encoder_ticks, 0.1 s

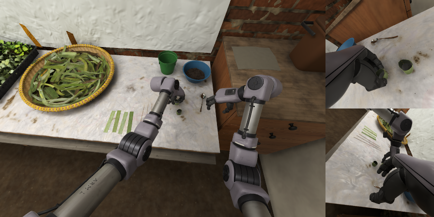R joints 44 2 83 42 -114 -59, 592 -183 146, 0 0 -100, 17 98 0, 58, tips 15 10 125, 24 83 126, 5 83 125, -11 40 66, -27 38 60. L joints 50 -16 43 16 -68 -47, 676 16 21, -1 0 -100, -57 82 0, 23, tips 15 -27 124, 22 -65 125, 5 -65 125, -11 -40 63, -27 -37 56. Torso joints 334. Base. Head 11 60. Camera 225 13 711, 49 10 -87, 20 -98 0
2549,2075,2994,2531,753,1375,58,15,10,125,24,83,126,5,83,125,-11,40,66,-27,38,60,2620,1861,2540,2229,1270,1511,23,15,-27,124,22,-65,125,5,-65,125,-11,-40,63,-27,-37,56,334,0,0,2048,2178,2733

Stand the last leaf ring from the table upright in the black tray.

2552,2058,2985,2514,757,1371,58,15,10,125,24,83,126,5,83,125,-11,40,66,-27,38,60,2618,1861,2596,2229,1212,1512,9,16,-32,124,22,-62,124,5,-63,124,-11,-40,61,-27,-38,54,335,0,0,2048,2178,2733
